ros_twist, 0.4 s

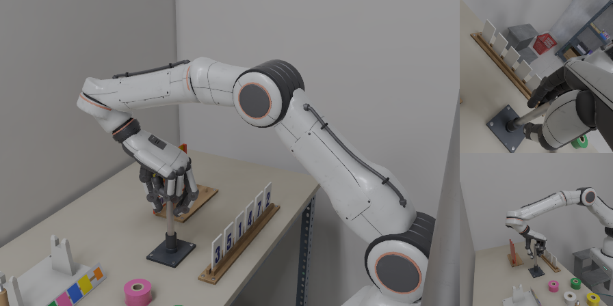R 625 46 133, 0 1 -100, -82 -57 0, 28, tips 21 42 176, 34 92 178, 9 91 178, -14 58 88, -31 56 81. Base. Camera -256 761 771, 63 -66 -41, -72 -69 1

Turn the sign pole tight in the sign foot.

twist: {linear: {x: -0.002, y: 0.001, z: 0.000}, angular: {x: 0.00, y: 0.00, z: 1.90}}
gripper: {position: 0.027}
thumb: {thumb_x: 0.000, thumb_y: 0.000, thumb_z: 0.000}
index: {index_x: 0.000, index_y: 0.000, index_z: 0.000}
middle: {middle_x: 0.000, middle_y: 0.000, middle_z: 0.000}
ring: {ring_x: 0.000, ring_y: 0.001, ring_z: 0.009}
little: {little_x: 0.000, little_y: -0.001, little_z: 0.002}
cmd_vel: {linear: {x: 0.000, y: 0.000}, angular: {z: 0.000}}
